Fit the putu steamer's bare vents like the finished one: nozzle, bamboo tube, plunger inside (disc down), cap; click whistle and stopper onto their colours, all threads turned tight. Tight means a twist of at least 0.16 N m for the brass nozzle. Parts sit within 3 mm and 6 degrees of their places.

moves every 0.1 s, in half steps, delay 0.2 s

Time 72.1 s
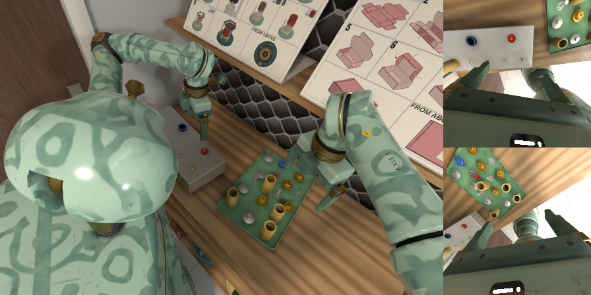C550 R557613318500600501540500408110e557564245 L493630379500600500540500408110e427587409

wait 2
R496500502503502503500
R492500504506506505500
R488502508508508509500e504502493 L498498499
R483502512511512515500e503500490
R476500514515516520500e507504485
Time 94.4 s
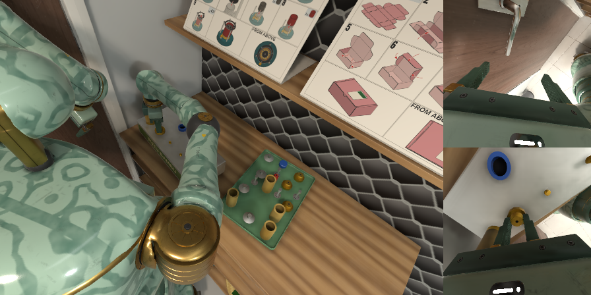C550 R452669414500600500504500400026e498612358 L396626377438575524560565453110e373539367

hold
hold
R500498500
hold
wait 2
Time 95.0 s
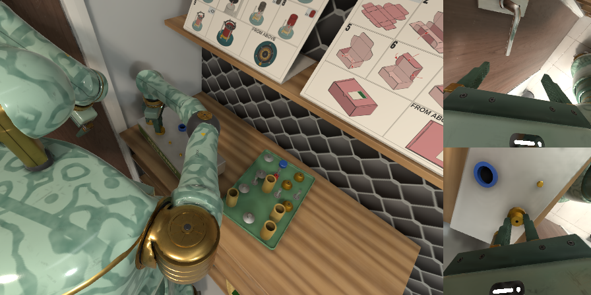C550 R452669414500600500493500400026e498611358 L396626377438575524560565453110e373539367

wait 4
R500498500500500500521
hold
hold
R498500499
hold
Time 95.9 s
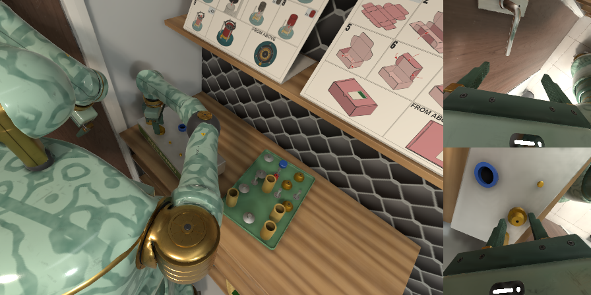C550 R452669414500600500493500400047e498611358 L396626377438575524560565453110e373539367

R500500497500470500500
R501502498500426500500
R503500500500398500500
R501498498500390500500
R500498497500390500500
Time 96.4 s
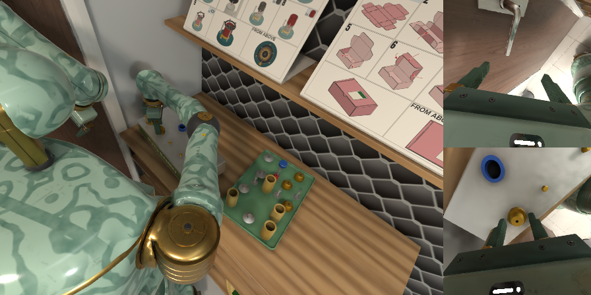C550 R452670414500600500519500402047e498612358 L396626377438575524560565453110e373539367

R498498499500390500500
R498498499500388500500
R500498500500388500500
R500498500500390500500
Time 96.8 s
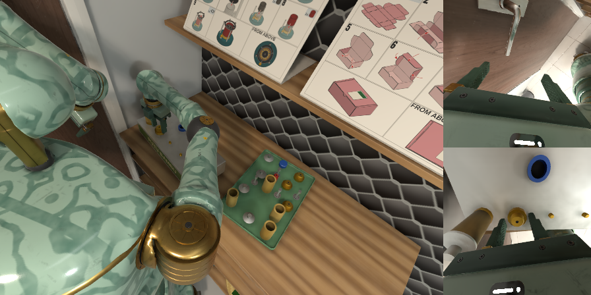C550 R452669414500600500585500447047e498615357 L396626377438575524560565453110e373539367

R498498499500390500500
R500498500500388500500
R501500498500390500500
R501500498500390500500
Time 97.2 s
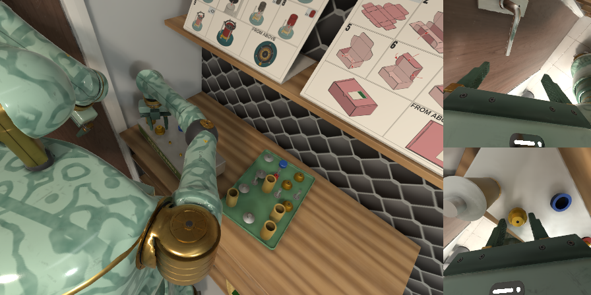C550 R452669414500600501596500527047e497618357 L396626377438575524560565453110e373539367

R500500500500390500500
R498500499500390500500
R498500499500390500500
R498498499500390500500
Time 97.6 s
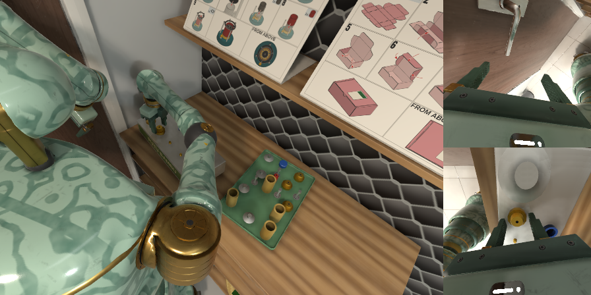C550 R452669414499600500545500589047e496621356 L396626377438575524560565453110e373539367

R500500500500388500500
R501500498500390500500
R500500497500388500500
R500500500500388500500
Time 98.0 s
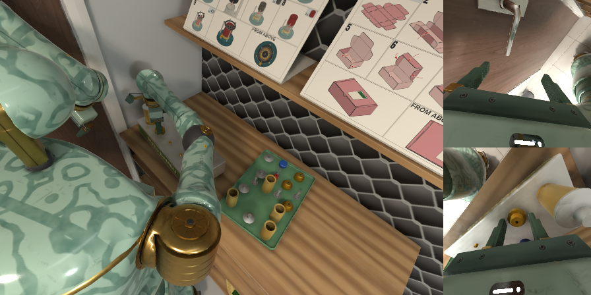C550 R452669414500600500465500594047e495623356 L396626377438575524560565453110e373539367

R500500500500390500500
R500500500500420500500
R498498499500462500500
hold
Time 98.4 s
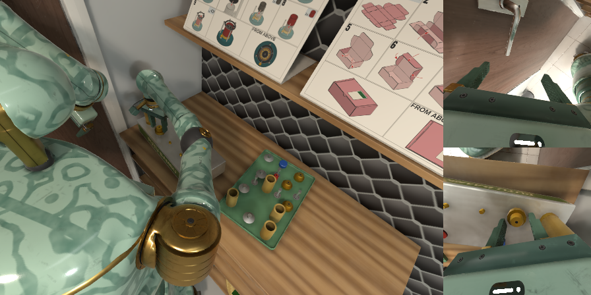C550 R452670414500600500407500537047e493624355 L396626377438575524560565453110e373539367

hold
hold
hold
R501500498500500500460
R501500498500500500460
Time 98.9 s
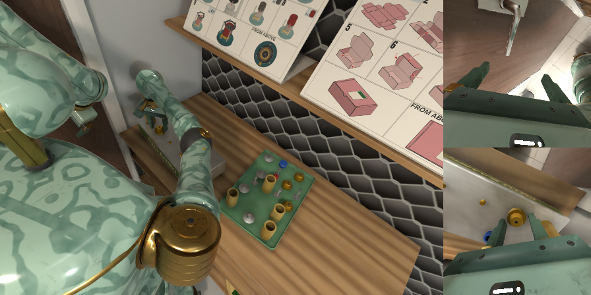C550 R452669414500600500402500521047e493624355 L396626377438575524560565453110e373539367

R500500500500500500468
hold
R498500499502510501500
R498500499502550501500
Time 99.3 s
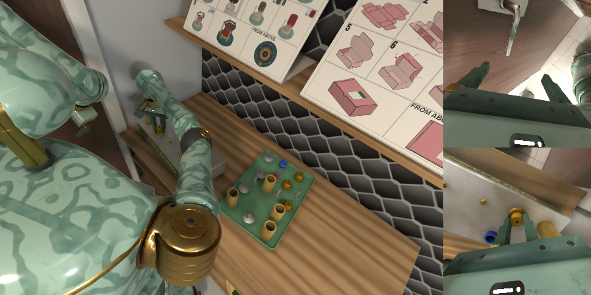C550 R452670414501600500402501521026e493624355 L396626377438575524560565453110e373539367

R498500499500588500500
R498500499500606500500
R498500499502608501500
R498500499500608500500
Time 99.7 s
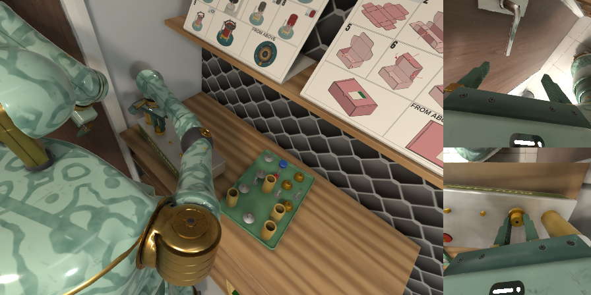C550 R452670414500600500428500570026e494624356 L396626377438575524560565453110e373539367

R498500499501608498500
R498500499501608498500
R498500499500608500500e507486504
R498500499500608500500
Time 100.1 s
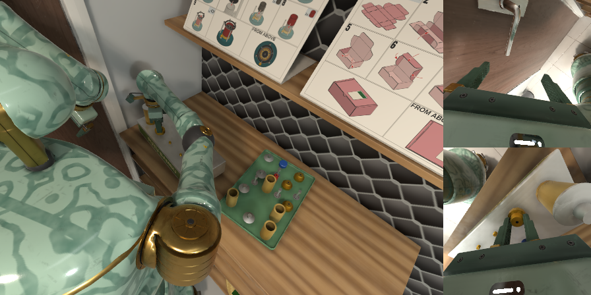C550 R452670414500600500491500600026e495623356 L396626377438575524560565453110e373539367

R498500499501608498500
R498500499501608498500
R498500499501610498500
R498500499501610498500
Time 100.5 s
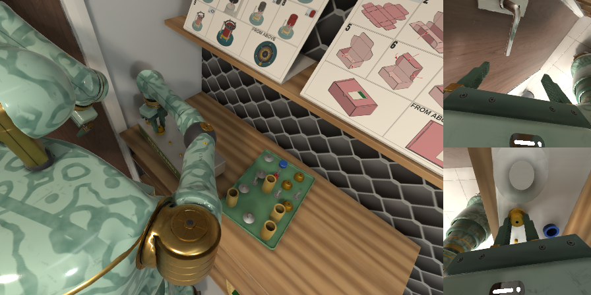C550 R452670414500600500573500568026e496619357 L396626377438575524560565453110e373539367

R498500499501610498500
R498500499501608498500
R498500499501608498500
R498500499501608498500
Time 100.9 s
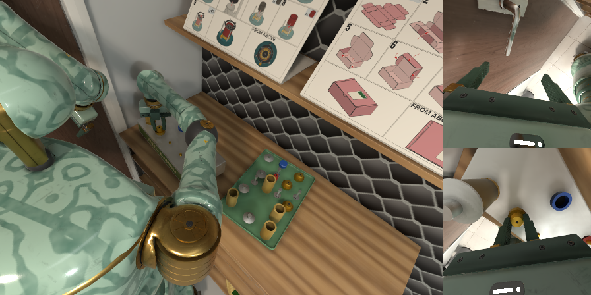C550 R452670414499600500600501494026e497617357 L396626377438575524560565453110e373539367

R498500499500608497500
R498500499500610497500
R498500499500610497500
R498500499500608500500
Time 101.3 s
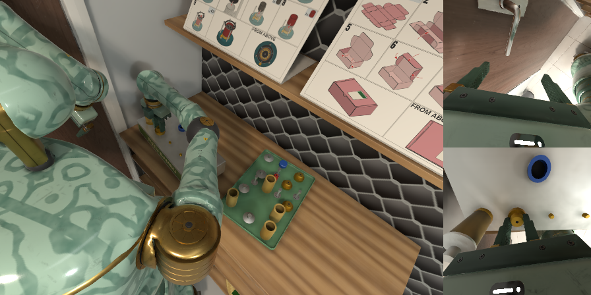C550 R452670414500600500564500423026e498615357 L396626377438575524560565453110e373539367

R498500499500600500500
R498500499500558500500
R498500499500520500500
hold
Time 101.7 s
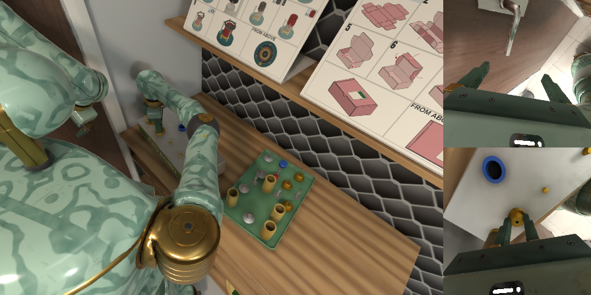C550 R452670414500600500506500400026e498613358 L396626377438575524560565453110e373539367

hold
R498500499500500500521
hold
hold
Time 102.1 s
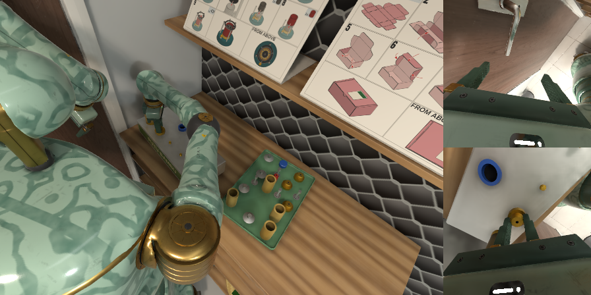C550 R452670414500600500502500400026e498613358 L396626377438575524560565453110e373539367

hold
R501498498500488500500
R500498500500450500500
R500498500500412500500
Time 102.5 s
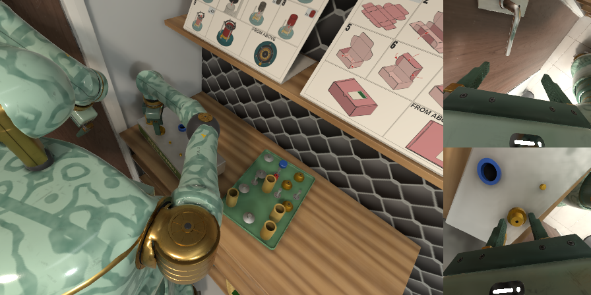C550 R452670414500600500503500400047e498613358 L396626377438575524560565453110e373539367

R500498500500394500500
R501498498500392500500
R501498498500390500500
R500498500500390500500
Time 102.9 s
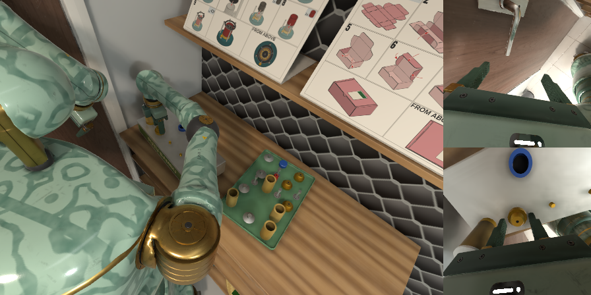C550 R452670414500600500570500428047e497615357 L396626377438575524560565453110e373539367

R498500499500390500500
R498500499499390502500
R500498500500392500500
R500500500500392500500
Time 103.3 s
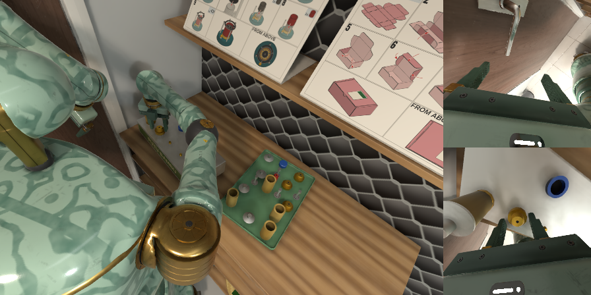C550 R452670414500600500600500503047e497618357 L396626377438575524560565453110e373539367

R500500500500390500500
R498498499500390500500
R500500497500392500500
R501500498500392500500
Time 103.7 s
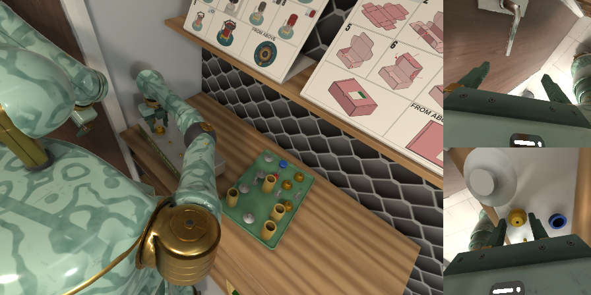C550 R452670414500600500574500567047e496620356 L396626377438575524560565453110e373539367

R500498500500392500500
R498500499500390500500
R498500499500390500500
R500500500500390500500
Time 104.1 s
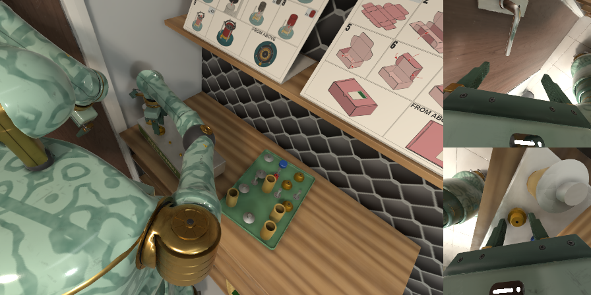C550 R452670414500600500492500600047e495623356 L396626377438575524560565453110e373539367

R500498500500390500500
R501500498500392500500
R500500497499392502500
R500500500500402500500
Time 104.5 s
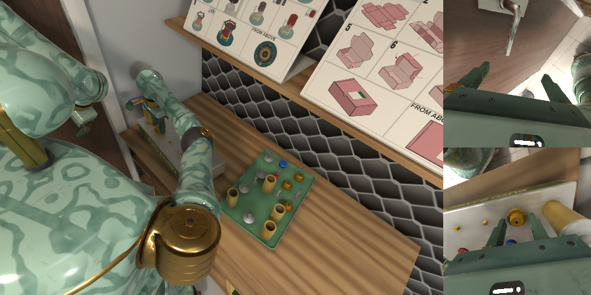C550 R452670414500600500428500570047e494624356 L396626377438575524560565453110e373539367

R500498500500440500500
hold
hold
hold
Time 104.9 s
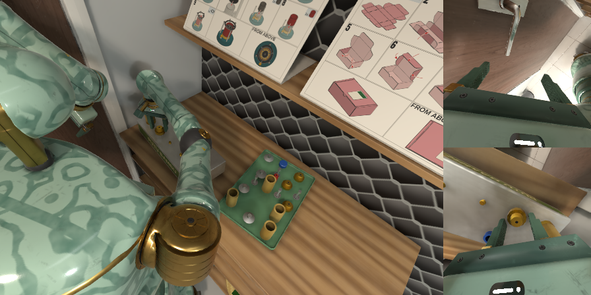C550 R452670414500600499402500520047e493625355 L396626377438575524560565453110e373539367

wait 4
R500498497502500501460
R500498497502500501460
R500500500500500500462
hold
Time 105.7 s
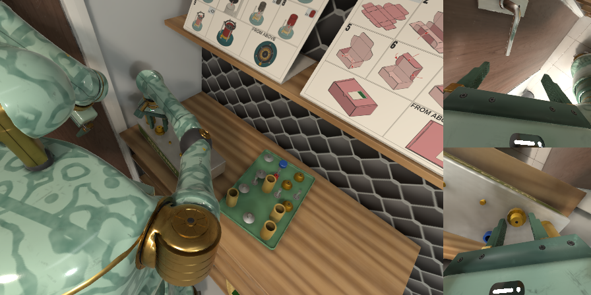C550 R452670414500600500402500520039e493625355 L396626377438575524560565453110e373539367

R498500499500510500500
R498500499500550500500
R498500499500588500500
R498500499500606500500e506488505
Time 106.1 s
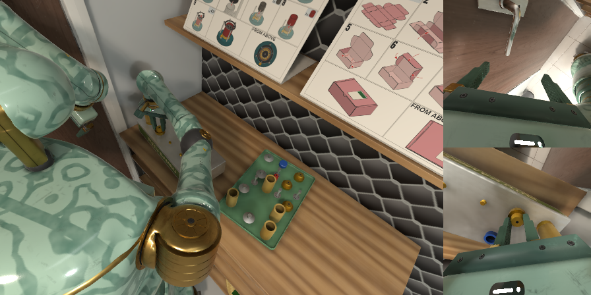C550 R452670414500600500403500523026e493625355 L396626377438575524560565453110e373539367

R498500499500608500500
R498500499500608500500
R498500499500608500500
R498500499501608498500
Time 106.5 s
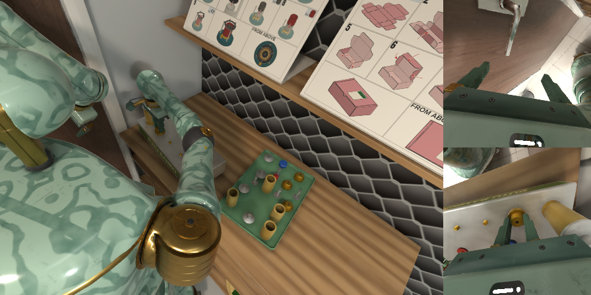C550 R452670414499600500451500587026e495623356 L396626377438575524560565453110e373539367

R498500499500610497500
R498500499500610500500
R500500497500610500500
R500500497500608500500
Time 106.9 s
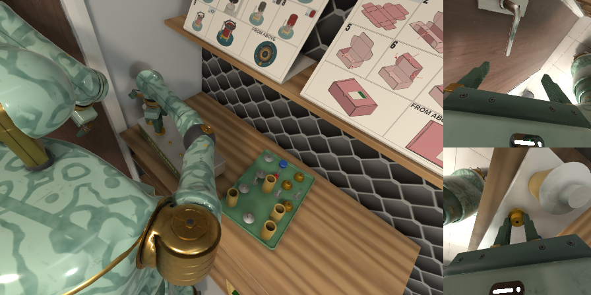C550 R452670414500600500530500595026e496621356 L396626377438575524560565453110e373539367

R500500497500608500500
R500500497500610500500
R500500497500610500500
R500500497500610500500
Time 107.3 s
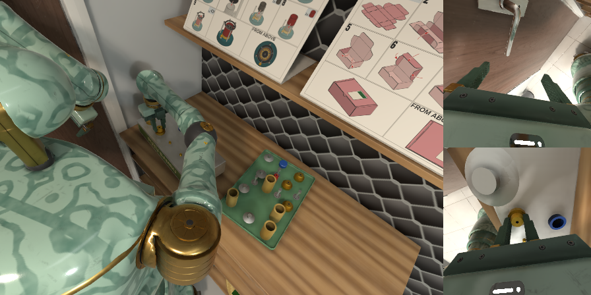C550 R452670414500600500585500553026e496619357 L396626377438575524560565453110e373539367

R500500497501608498500
R500500497501608498500
R498500496498610499500
R498500496498610499500
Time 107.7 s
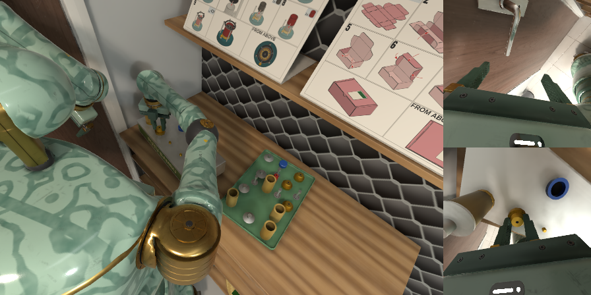C550 R452670414500600501594500465026e498617357 L396626377438575524560565453110e373539367

R498500496498608499500
R498500496498610499500
R497500497498598499500
R497500497498560499500
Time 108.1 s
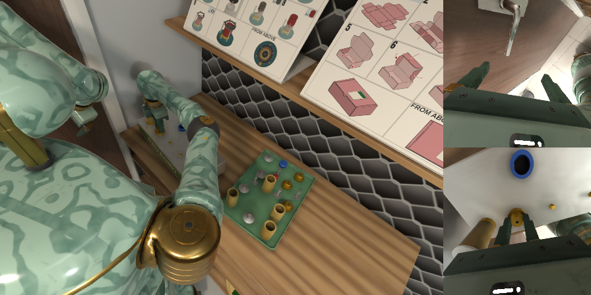C550 R452670414500600500539501408026e498614358 L396626377438575524560565453110e373539367

hold
hold
R498498499500500500500
hold
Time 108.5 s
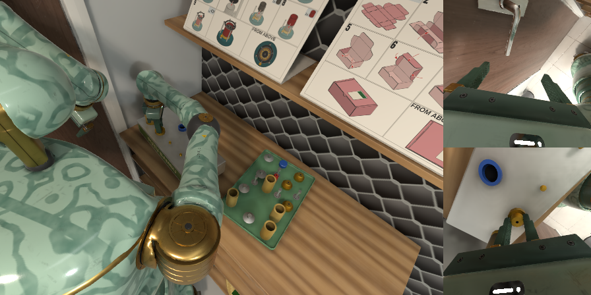C550 R452670414500600501503500400026e498613358 L396626377438575524560565453110e373539367

hold
hold
hold
R498498499500500500500
hold
hold
hold
R500498500500500500521
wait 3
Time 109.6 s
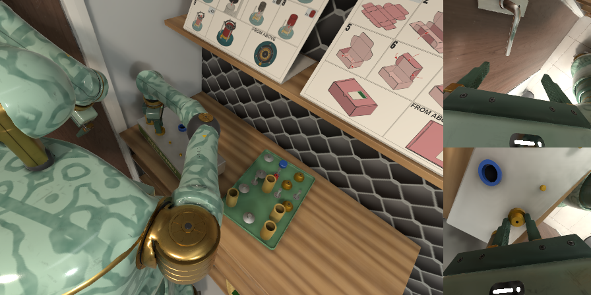C550 R452670414500600500502500400047e498613358 L396626377438575524560565453110e373539367

R500500497500486500500
R500500497499444502500
R498500499499408502500
R498498499500394500500
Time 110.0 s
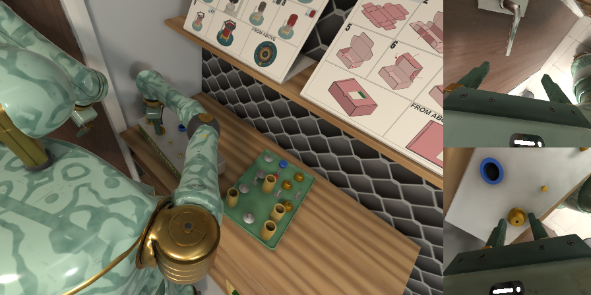C550 R452670414500600500512500401047e498613358 L396626377438575524560565453110e373539367

R498498499500390500500
R500498500500390500500
R500498500500390500500
R500500497500392500500
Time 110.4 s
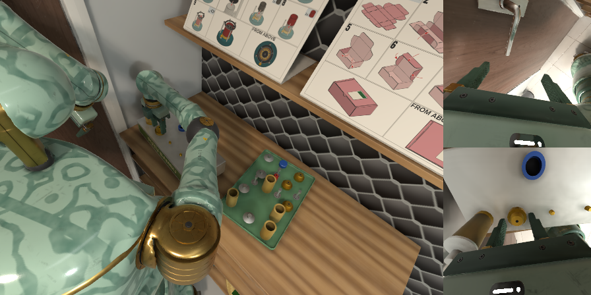C550 R452670414500600500579500439047e498616357 L396626377438575524560565453110e373539367

R501500498500392500500
R500500500500392500500
R498500499500390500500
R500500500500390500500
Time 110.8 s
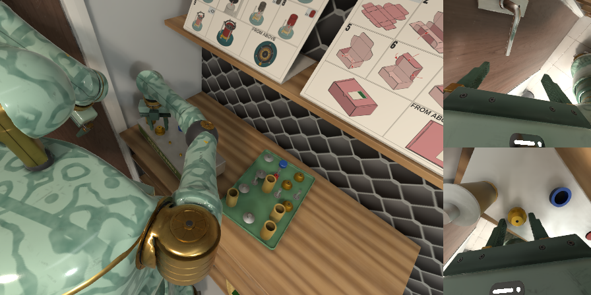C550 R452670414500600500599500515047e497619357 L396626377438575524560565453110e373539367

R500498500500390500500
R500500500500390500500
R500500497500390500500
R500498497500392500500
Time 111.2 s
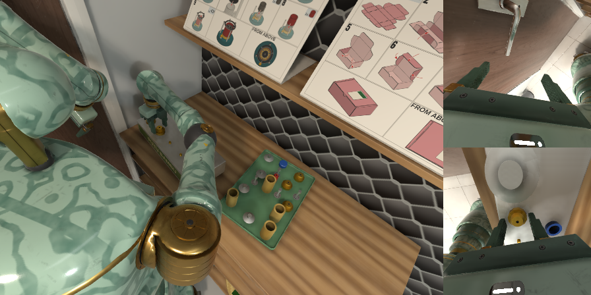C550 R452670414500600500547500588047e496622356 L396626377438575524560565453110e373539367

R500498500500392500500
R500500500500390500500
R498500499500390500500
R498500499500392500500
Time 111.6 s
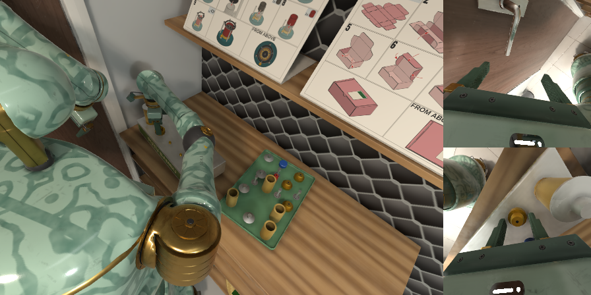C550 R452670414500600500479500598047e495623356 L396626377438575524560565453110e373539367

R500500500500392500500
R500500500500392500500
R501498498500404500500
R501498498500444500500
